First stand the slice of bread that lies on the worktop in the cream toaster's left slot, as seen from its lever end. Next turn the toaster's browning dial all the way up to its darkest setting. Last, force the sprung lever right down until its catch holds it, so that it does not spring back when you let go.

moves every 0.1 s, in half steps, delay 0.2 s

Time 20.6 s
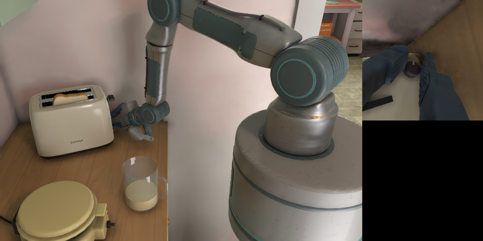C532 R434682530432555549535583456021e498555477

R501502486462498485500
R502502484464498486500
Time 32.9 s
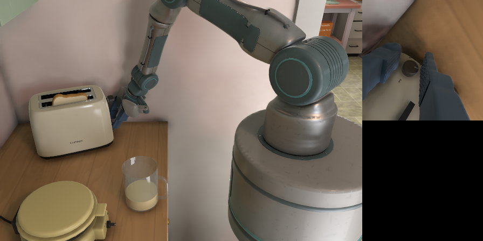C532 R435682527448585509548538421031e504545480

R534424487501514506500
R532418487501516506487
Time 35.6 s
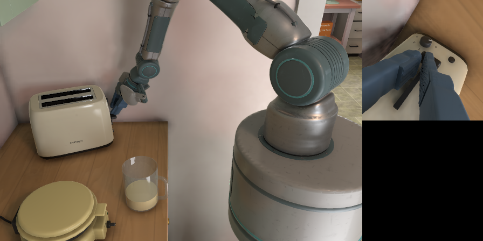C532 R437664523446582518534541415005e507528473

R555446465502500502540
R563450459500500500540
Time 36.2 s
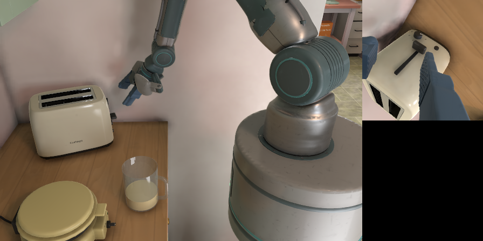C532 R452651516445581519533542415073e517513469

R517498481
hold
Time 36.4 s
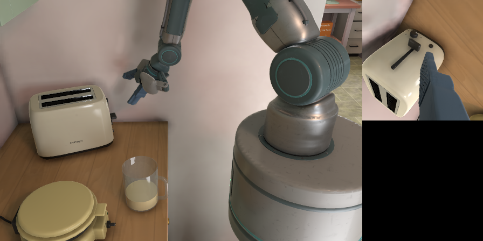C532 R456648513445581519533542415090e519509467

hold
hold
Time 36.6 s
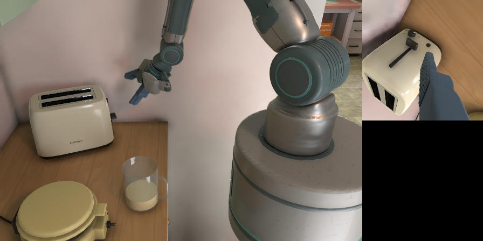C532 R457648513445582519533542415090e520508466

hold
hold
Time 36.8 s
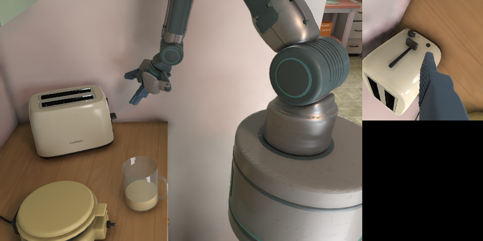C532 R457648513445582519533542415090e520508466

hold
hold
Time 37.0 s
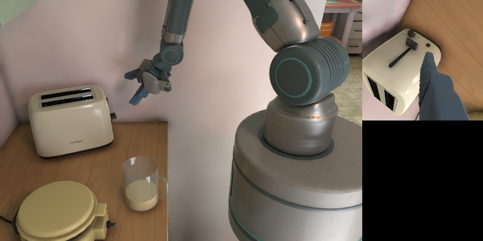C532 R457648513445582519533542415090e520508466

hold
hold
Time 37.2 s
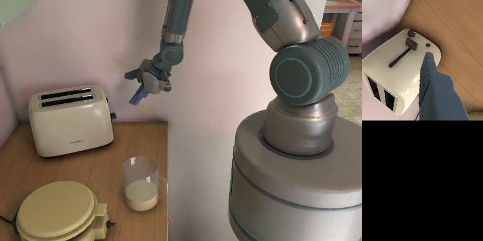C532 R457648513445582519533542415090e520508466

hold
hold
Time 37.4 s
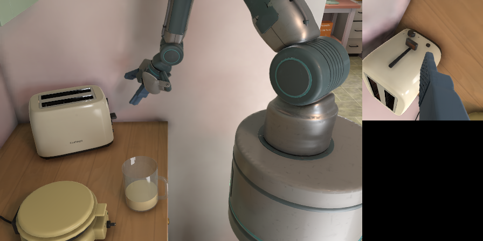C532 R457648513445582519533542415090e520508466

done
